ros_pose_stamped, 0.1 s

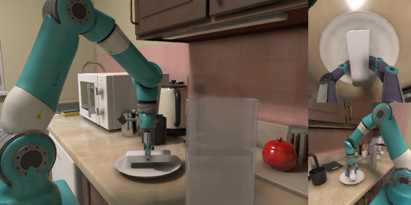R 391 70 48, 0 0 -100, 56 83 0, 35, tips 0 -25 122, 10 24 123, -10 24 123. Camera 35 -513 302, 54 83 -15, 84 -55 -1
pose: {position: {x: 0.3909, y: 0.0698, z: 0.0481}, orientation: {x: 0.295, y: 0.955, z: 0.001, w: 0.000}}
gripper: {position: 0.0350}
thumb: {thumb_x: 0.0000, thumb_y: -0.0251, thumb_z: 0.1219}
index: {index_x: 0.0097, index_y: 0.0243, index_z: 0.1231}
middle: {middle_x: -0.0097, middle_y: 0.0242, middle_z: 0.1226}

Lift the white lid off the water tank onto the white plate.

pose: {position: {x: 0.3909, y: 0.0699, z: 0.0352}, orientation: {x: 0.295, y: 0.955, z: 0.001, w: 0.001}}
gripper: {position: 0.0206}
thumb: {thumb_x: 0.0000, thumb_y: -0.0079, thumb_z: 0.1166}
index: {index_x: 0.0097, index_y: 0.0106, index_z: 0.1197}
middle: {middle_x: -0.0097, middle_y: 0.0107, middle_z: 0.1187}
